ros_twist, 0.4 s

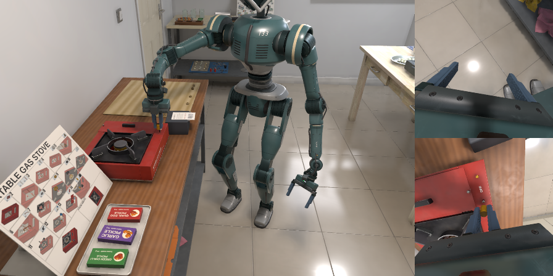R 597 -203 927, 0 -1 -100, -45 89 -1, 15. L 224 370 468, 51 -17 -84, -35 -94 -2, 110. Base. Camera 1503 629 1618, -71 -45 -53, -53 85 -1

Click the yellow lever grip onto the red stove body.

right_twist: {linear: {x: -0.022, y: -0.008, z: -0.016}, angular: {x: 0.03, y: 0.00, z: 0.00}}
right_gripper: {position: 0.000}
left_twist: {linear: {x: 0.000, y: 0.000, z: 0.000}, angular: {x: 0.00, y: 0.00, z: 0.00}}
left_gripper: {position: 0.110}
cmd_vel: {linear: {x: 0.000, y: 0.000}, angular: {z: 0.000}}
